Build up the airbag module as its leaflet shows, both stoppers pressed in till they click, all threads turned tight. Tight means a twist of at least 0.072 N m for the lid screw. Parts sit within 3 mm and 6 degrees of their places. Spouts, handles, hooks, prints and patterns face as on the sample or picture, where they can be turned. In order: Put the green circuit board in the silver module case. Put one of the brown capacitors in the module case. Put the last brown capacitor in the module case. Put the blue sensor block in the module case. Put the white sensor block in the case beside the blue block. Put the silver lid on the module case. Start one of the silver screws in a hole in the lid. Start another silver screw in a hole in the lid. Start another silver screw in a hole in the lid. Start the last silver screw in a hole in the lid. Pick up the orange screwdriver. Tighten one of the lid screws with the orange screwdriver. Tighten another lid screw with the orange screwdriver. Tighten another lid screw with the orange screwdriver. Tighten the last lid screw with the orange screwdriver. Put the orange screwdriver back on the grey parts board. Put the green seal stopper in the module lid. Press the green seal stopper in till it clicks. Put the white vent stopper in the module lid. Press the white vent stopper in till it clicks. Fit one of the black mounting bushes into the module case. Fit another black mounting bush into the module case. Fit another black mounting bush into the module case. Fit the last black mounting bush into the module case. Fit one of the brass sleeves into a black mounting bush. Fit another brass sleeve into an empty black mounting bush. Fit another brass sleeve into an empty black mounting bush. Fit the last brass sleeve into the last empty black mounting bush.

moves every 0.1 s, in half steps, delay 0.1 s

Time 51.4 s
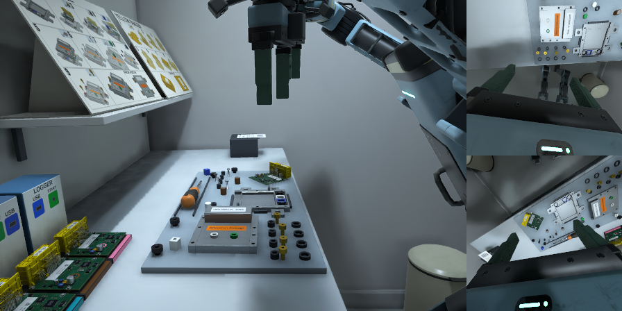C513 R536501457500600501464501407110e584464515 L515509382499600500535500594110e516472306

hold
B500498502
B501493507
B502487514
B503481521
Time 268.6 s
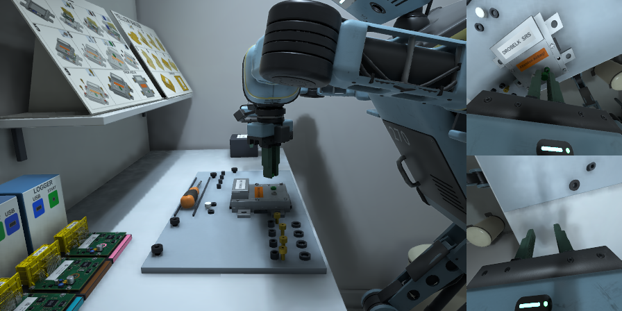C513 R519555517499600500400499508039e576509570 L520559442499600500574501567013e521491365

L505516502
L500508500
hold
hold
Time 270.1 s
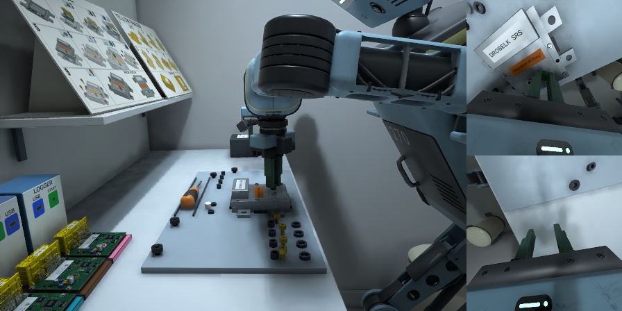C513 R519555517499600500400499508039e576509570 L521565442499600500575501566013e520495366

hold
L500506500500502500500
hold
hold
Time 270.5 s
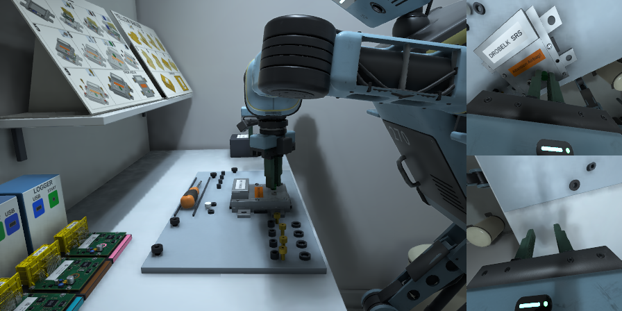C513 R519555517499600500400499508039e576509570 L521565442499600500575501566013e520495366

L500504500
L499502498500500500510
L499502498500500500508
hold
hold
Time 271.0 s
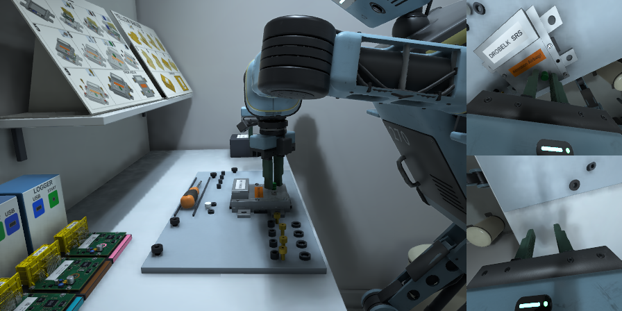C513 R519555517499600500400499508039e576509570 L521565442499600500575501566021e520495366

hold
L500492500
L500486500
L501486502
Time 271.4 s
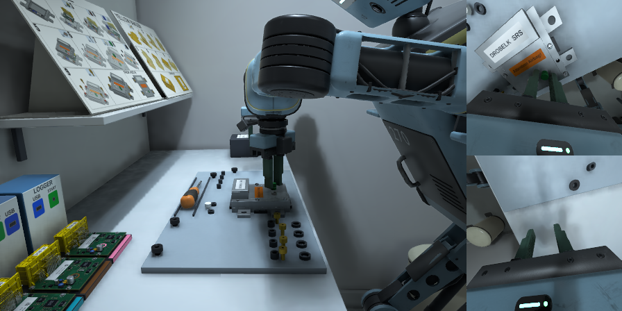C513 R519555517499600500400499508039e576509570 L521564442499600500575501566021e520495366

L501490502
hold
hold
L499500498500500500485
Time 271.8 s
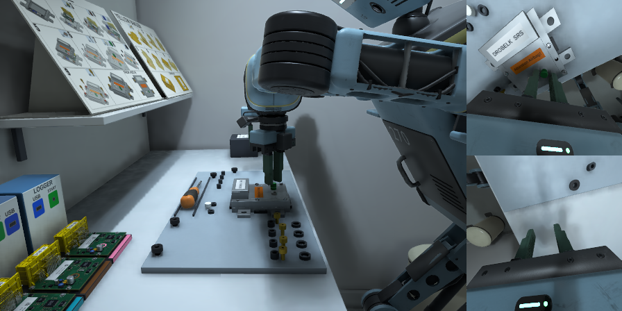C513 R519555517499600500400499508039e576509570 L521562442499600500575501566021e520494366

hold
hold
hold
hold
L500506500
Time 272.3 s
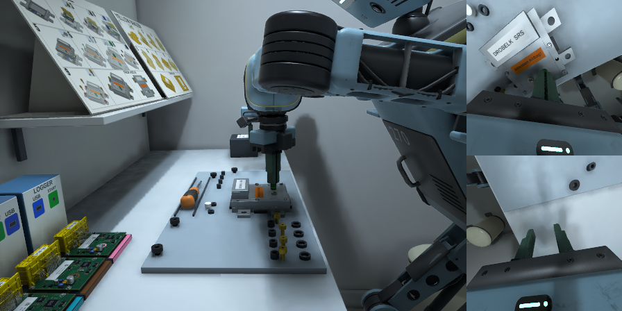C513 R519555517499600500400499508039e576509570 L521562442499600500575501566003e520494366

L500512500
L500516500
L500522500
L500528500e498506507
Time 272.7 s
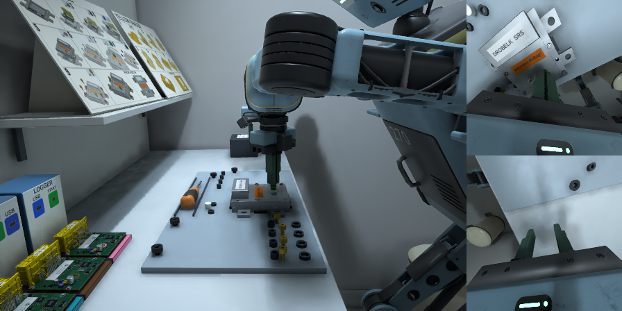C513 R519555517499600500400499508039e576509570 L521563442498600501575501566003e520494366

L500534500
L500536500
R496502501 L500540500
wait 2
L500522500
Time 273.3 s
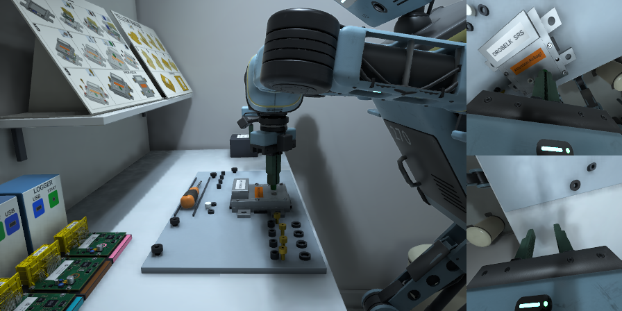C513 R520555517499600500400499508039e576509570 L521563442498600501575501566003e521493366

L497502499499500498518
L482480496499508498500
L463458493500518500500
L439460485500534500500
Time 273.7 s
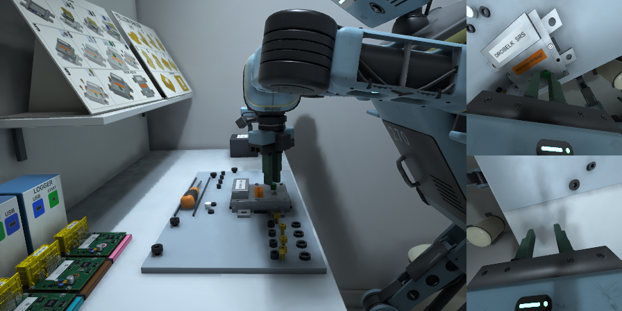C513 R519556517499600500400499508039e576509570 L519561442499600500577501564021e521493365

L418478480500550500500
L409492479500554500500e500508487
L409500479500552500500e499508496
L413506479500552500500
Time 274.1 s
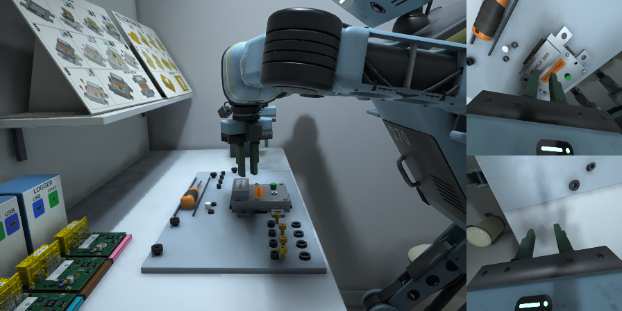C513 R519555517499600500400499508039e576509570 L503555438499600500593501536021e521493362

L420512481501550502500
L439514486501540502500
L460514491499530503500
L474518495498516501500
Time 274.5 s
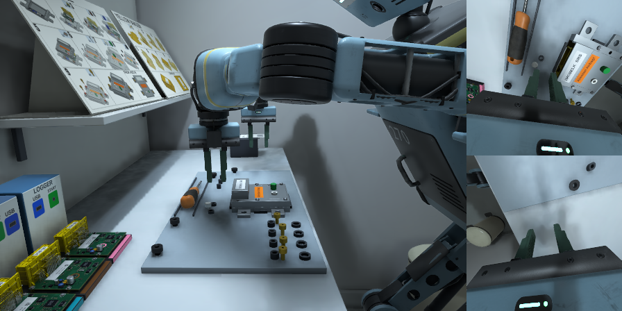C513 R519555517499600500400499508039e576509570 L486557433499600501600501501021e520497363

L479524495500506500500
L486522497
L496516500
L500508500
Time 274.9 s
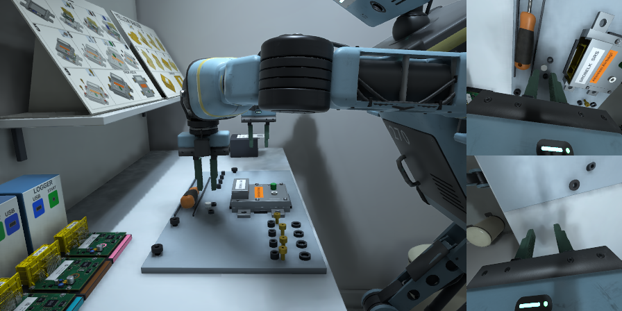C513 R519555517499600500400499508039e576509570 L481562432499600500600501493021e520501364

L500502500
hold
hold
hold
L500514500
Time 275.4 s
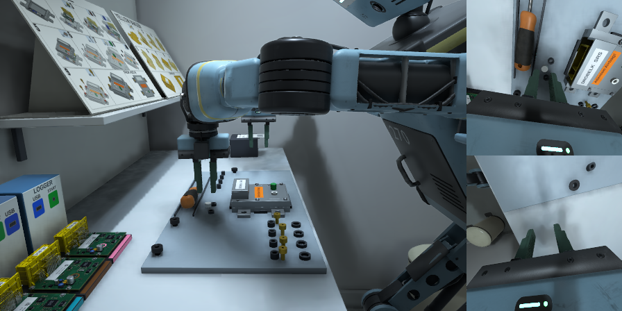C513 R519555517499600500400499508039e576509570 L481563432499600500600501493021e520501364

L500530500e499510503
L500536500e499512503
L501532502e499514503
L501524502
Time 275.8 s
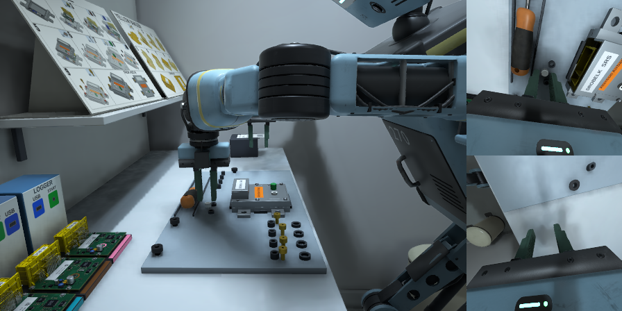C513 R519555517499600500400499508039e576509570 L481568432499600500600501493021e519503365

L500514500
L500506500
L500502500
L500500500500500500479
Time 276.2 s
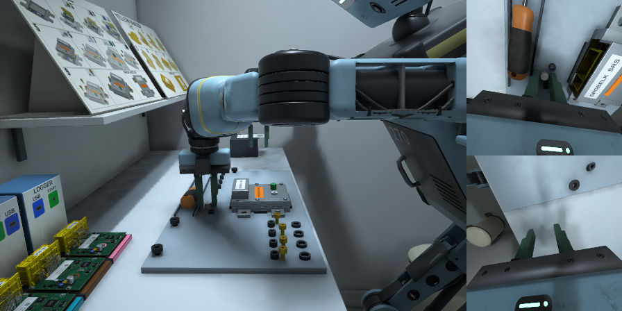C513 R519555517499600500400499508039e576509570 L481571432499600500600501493021e519505365

hold
hold
hold
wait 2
L500480500
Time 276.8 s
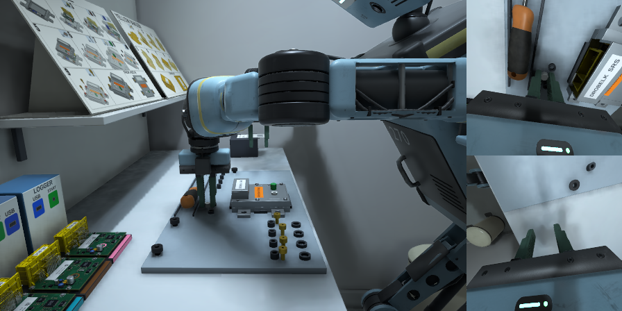C513 R519555517499600500400499508039e576509570 L481571432499600500600501493013e519505365

L502456499
L513434500
L530424501e505456485
Re500494500 L558440502e509456478
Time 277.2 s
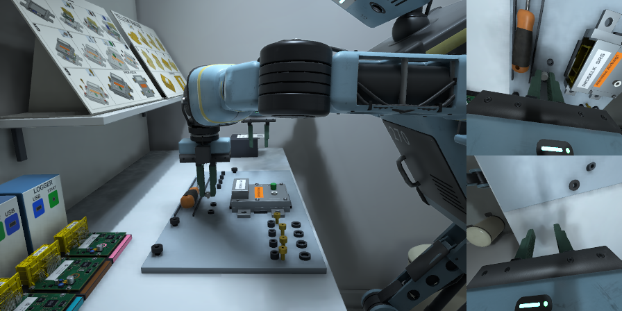C513 R519555517499600500400499508039e576509570 L482563432499600500600501494013e520501364

L585466500e505470473
L599484501e507480472
L601500501e505488479
L597508502
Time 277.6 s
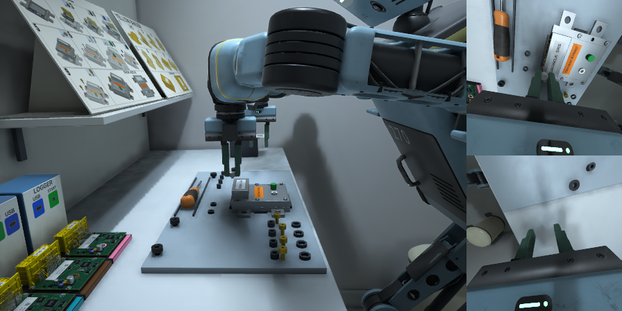C513 R519555517499600500400499508039e576508570 L499554433498600500600502493013e521493358

L591516502
L567526503
L541534502
L519530499500500500500
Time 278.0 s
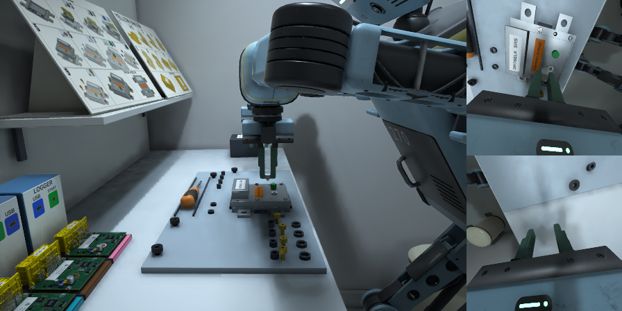C513 R519555517499600500400499508039e576509570 L517556433498600500600502493013e521493356

L506520500
hold
hold
L498500501
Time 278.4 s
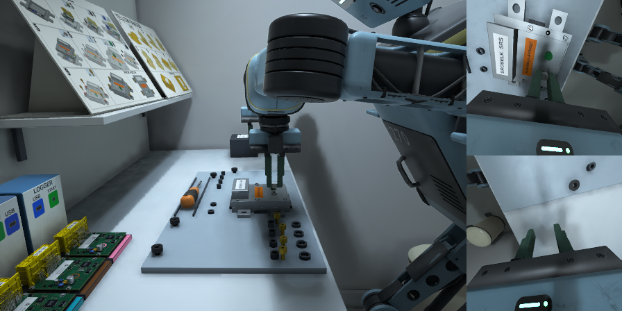C513 R519555517499600500400499508039e576509570 L521562433498600500600502494013e521496356

hold
hold
hold
L500502500497502499500
L500506500494506500500
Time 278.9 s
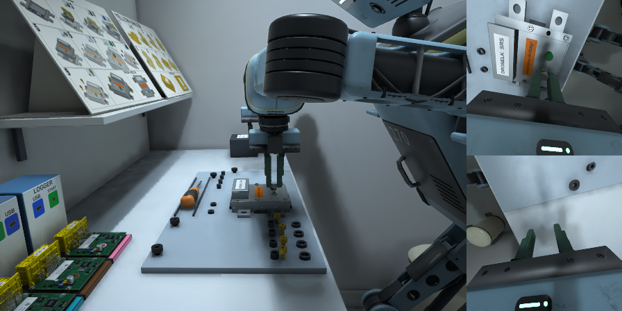C513 R519555517499600500400499508039e576509570 L520562433498600500600502494013e521496356

L500508500492508501500
L500508500494506500500
L499508498496502500500e500496511
L500508500
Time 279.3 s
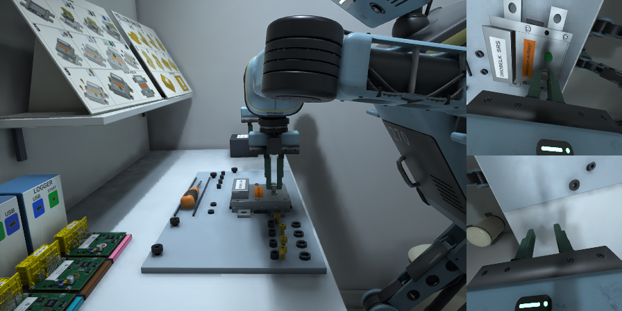C513 R519555517499600500400499508039e576509570 L520563433498600496599501489013e521496359

L498508501
L500510500
L500508500
hold
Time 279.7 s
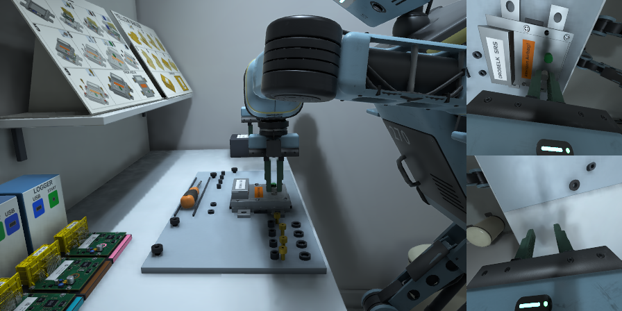C513 R519555517499600500400499508039e576509570 L520564433499600494599501489013e521496360

hold
L500506500
L500502500500500500510
L500502500500500500508
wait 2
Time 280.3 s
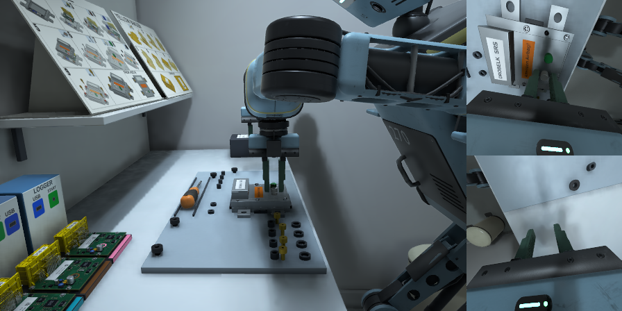C513 R519555517499600500400499508039e576509570 L520565433498600495599501489021e520496360

hold
L499492498
L499486498
L499488498
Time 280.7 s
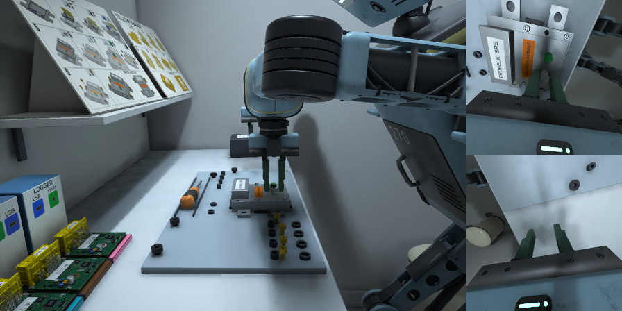C513 R519555517499600500400499508039e576509570 L520564433498600495599501489021e521496360

L500492500
hold
hold
L500500500500500500485
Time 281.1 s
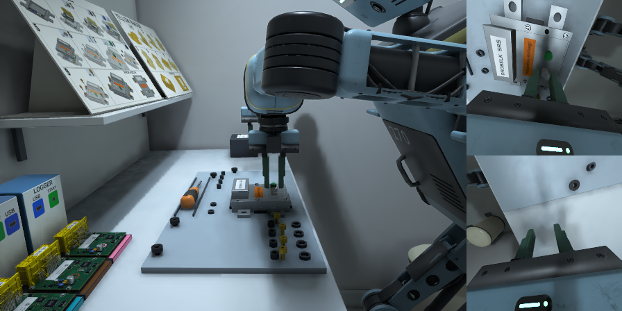C513 R519555517499600500400499508039e576509570 L520562433498600495599501489021e521495359

hold
hold
hold
L500502500
L500506500
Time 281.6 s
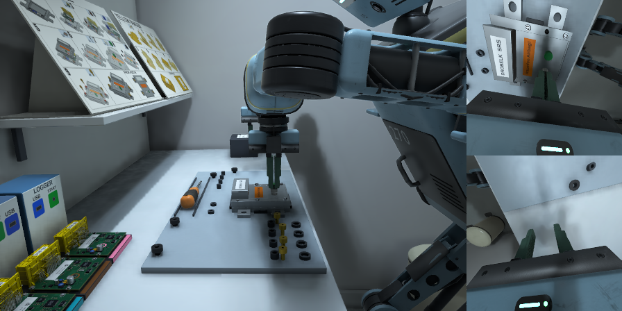C513 R519555517499600500400499508039e576509570 L520562433498600495599501489003e521495360

L500512500
L499516498
L499522498
L499528498
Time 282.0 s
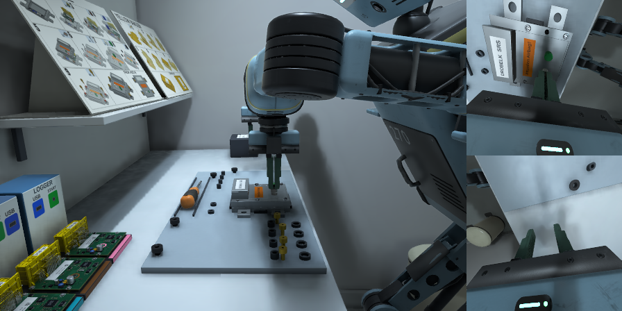C513 R519555517499600500400499508039e576509570 L520563433498600495599501489003e521495359

L499532498
L499536498
L499540498
hold
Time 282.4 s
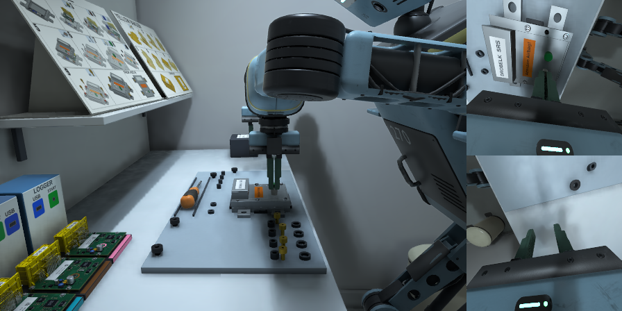C513 R520555517499600500400499508039e576509570 L520563433497600495599502489003e521496359

hold
R485498493500500500494 L499520498501500497500
R470494482 L499498498504500499500e501492491
R449492468 L498468490506500498500
R433496457 L495442476508500499525
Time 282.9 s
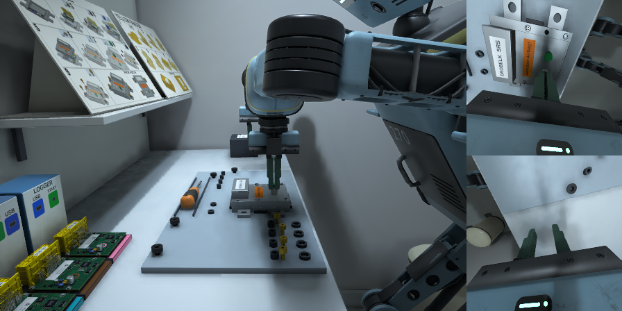C513 R516555515499600500400499508033e573509568 L520563433498600496599501489003e521495359

R427508453 L491446448
R430522456 L485466420
R453536471 L482482406e529492408
R475542486 L480490401500500500500e536500403
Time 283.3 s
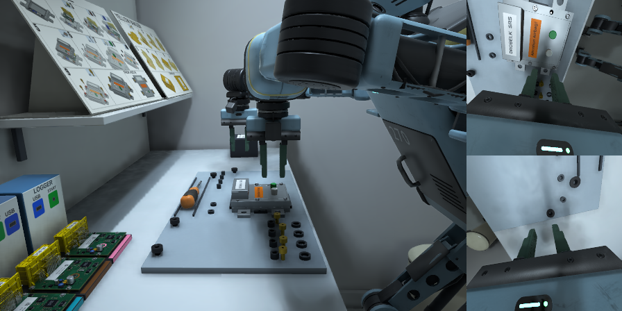C513 R502556505499600500400499508033e558510558 L518552422499600500599501489028e524491345

R492534496 L482494402e540508408
R498520501 L482496402e545510410
R500508500 L480498401e549508420
L480502401e554510422
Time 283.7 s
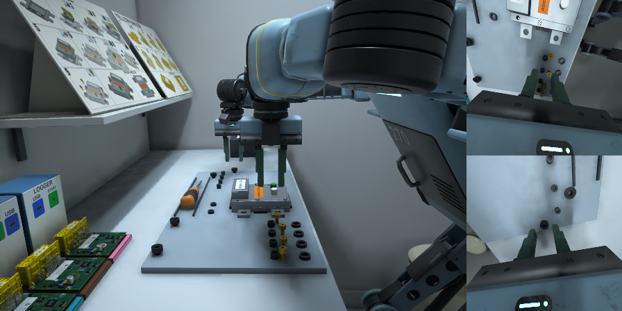C513 R498563503499600500400499508033e556513556 L515551400498600500599502489028e534492325

Re501496502 L480504401e555516426
L482506402e556520434
L481508403e559516440
L481512404e556516449
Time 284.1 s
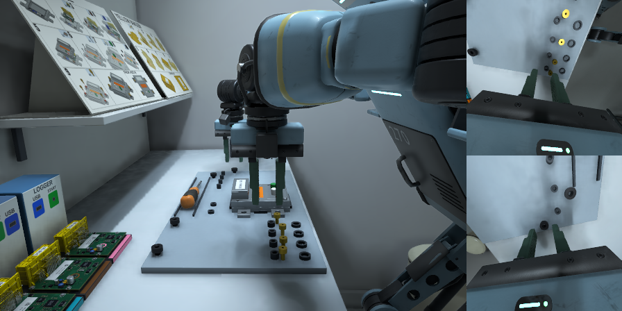C513 R498563503499600500400499508033e556512556 L511551381498600500599502489028e546496309

L483512421500500500500
L488516440
L494516466
L497512486
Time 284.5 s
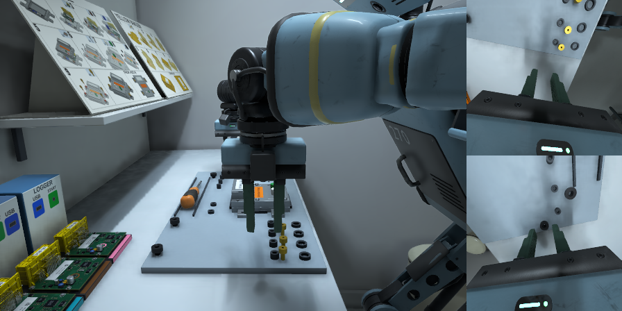C513 R498563503499600500400499508033e556512556 L507554362499600501599501489028e557499300

L499508498
hold
L500500500
hold
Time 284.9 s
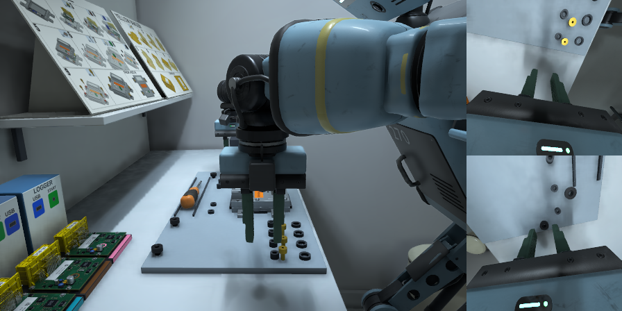C513 R498563503499600500400499508033e556512556 L507556359499600500599501489028e558500299

R500502500
R500512500
R500524500
R500528500
R500526500
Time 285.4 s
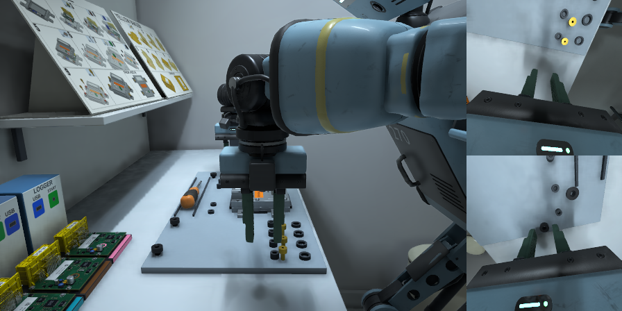C513 R498567503499600500400499508033e556513556 L507556359498600500599502489028e558500299

R500520500
R500512500
hold
hold
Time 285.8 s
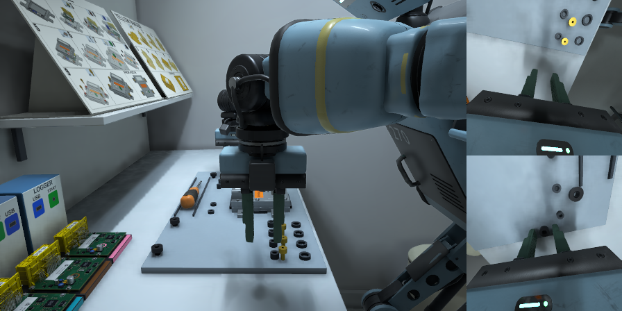C513 R498570503499600500400499508033e556515556 L507556359498600500599502489028e558500299

R500500500500500500468
hold
hold
hold
hold
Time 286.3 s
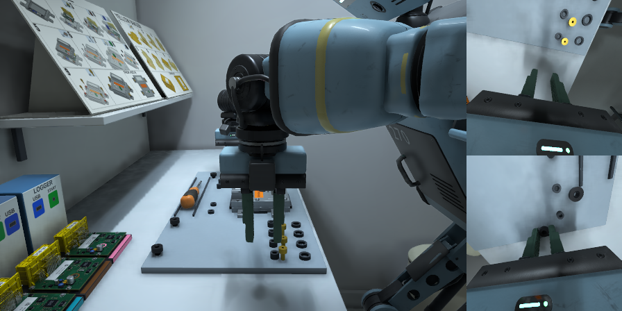C513 R498570503499600500400499508019e556515556 L507556359498600500599502489028e558500299

hold
R499478498
R500452494
R504430475
R506424453
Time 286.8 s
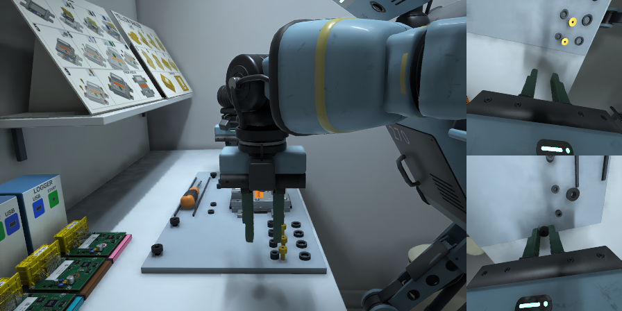C513 R498565503499600500400499508019e555513555 L507556359499600500599502489028e558500299

R509442426
R511468404
R514486394e454488447
R515496392e454492440
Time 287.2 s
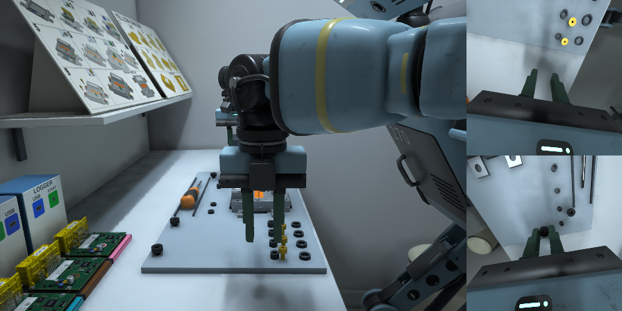C513 R500554491499600500400499508019e548508548 L507556359498600500599502489028e558500299

R514506394e457500437
R511514400498500501500e460506434
R510524419e471512447
R509534443e482518462
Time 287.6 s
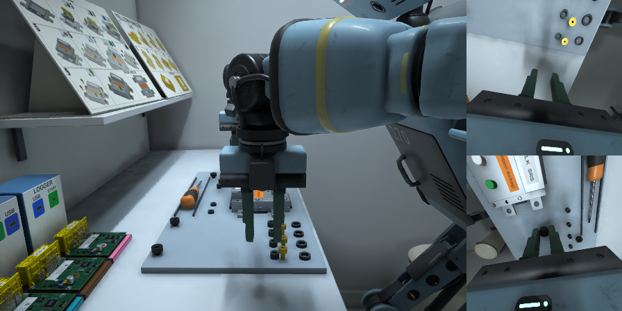C513 R504554465499600500400499508019e539508534 L507556359498600500599502489028e558500299

R504546471e490522480
R501554491
R501540502
R501524502
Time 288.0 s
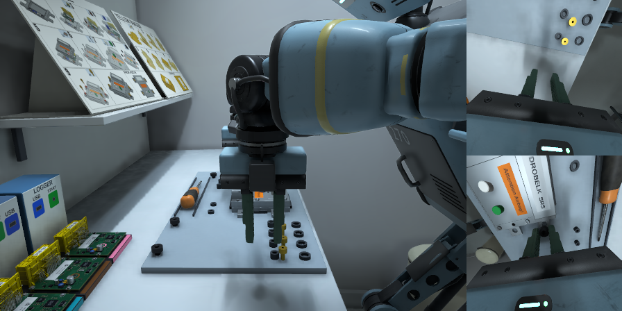C513 R505563457499600500400499508019e536512528 L507556359499600500599501489028e558500299

R500510500
R500504500
hold
hold
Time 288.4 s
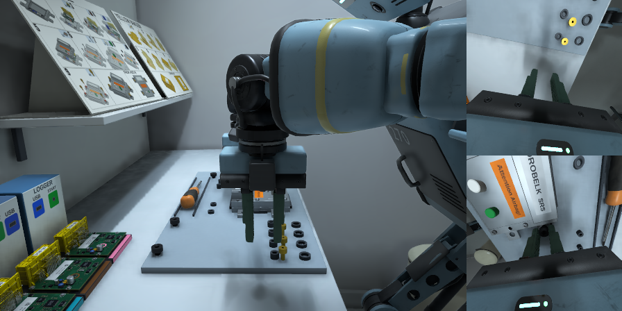C513 R505567457499600500400499508019e536514528 L507556359498600500599502489028e558500299

hold
R500502500
R500506500
R501510502
R501510502
R500510500500498500500
